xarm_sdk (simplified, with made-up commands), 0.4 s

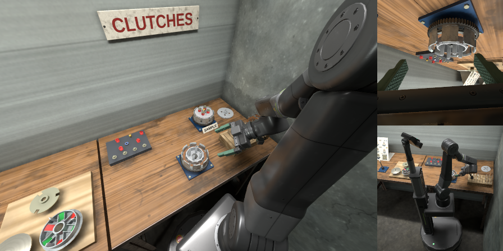R 233 270 991, -51 57 -64, -65 -74 -15, 110. Base. Head 50 45. Camera -118 63 1476, 46 54 -71, 77 -64 0
arm.set_servo_cartesian([233.1, 270.1, 990.9, -167.0, 48.8, -31.3])
arm.set_gripper_position(850)
base.move(0.0, 0.0, 0.0)
head.move(50.0, 44.9)

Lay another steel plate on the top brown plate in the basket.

arm.set_servo_cartesian([277.9, 271.0, 1003.1, -169.6, 25.9, -24.3])
